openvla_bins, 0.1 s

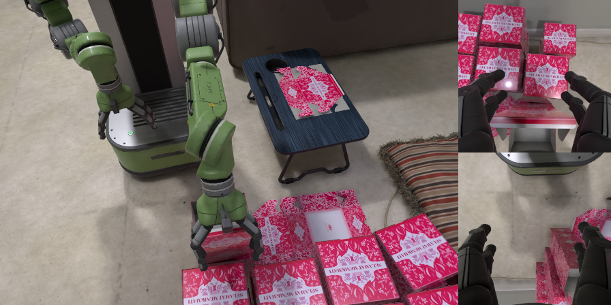R -295 -77 940, 4 61 79, 98 -20 10, 126, tips 18 -74 147, 18 74 147, -18 74 147, -18 -74 147. L -1 206 656, 12 92 38, -98 16 -7, 89, tips 18 53 147, 18 -53 147, -18 -53 147, -18 53 147. Camera 1214, -4 -61 -79

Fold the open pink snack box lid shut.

128 128 128 128 128 128 255 128 128 128 128 128 128 128 128 128 128 128 128 127 126 136 128 128 128 181 128 128 128 128 128 128 128 128 128 128 128 128
